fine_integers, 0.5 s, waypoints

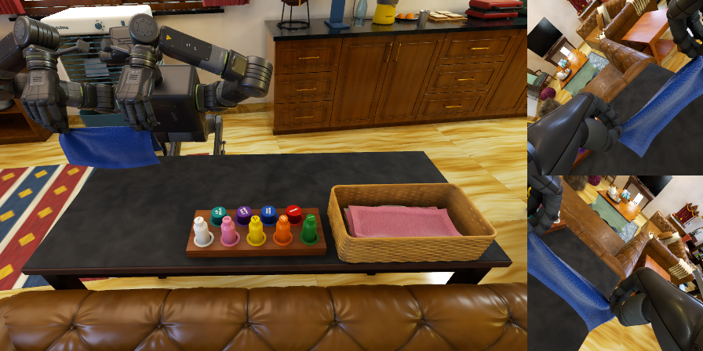R 533 -105 223, 0 0 -100, 99 17 0, 0, tips 12 47 121, 18 58 126, 3 58 126, -13 50 122, -28 52 109. L 534 94 223, 0 0 -100, -98 18 0, 0, tips 17 -45 121, 21 -61 126, 3 -56 125, -13 -51 122, -28 -53 109. Base. Camera 1177 415 572, -77 0 -64, 1 100 -2
53335,-10482,22342,20261,23982,-3,0,1248,4676,12149,1786,5832,12609,258,5842,12632,-1268,5033,12174,-2801,5177,10948,53370,9408,22333,20126,-24116,18,0,1676,-4512,12148,2055,-6050,12606,343,-5587,12498,-1289,-5121,12184,-2772,-5280,10945,0,0,0

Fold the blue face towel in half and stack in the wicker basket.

53652,-10504,23317,20141,23970,98,0,1937,7060,10750,1979,3692,11700,461,4685,12060,-1268,5113,12173,-2791,5160,10947,53767,9473,23353,20159,-24244,113,0,1941,-6898,10803,1973,-3830,11686,434,-4705,12083,-1290,-5206,12186,-2768,-5322,10946,-7,-76,-2
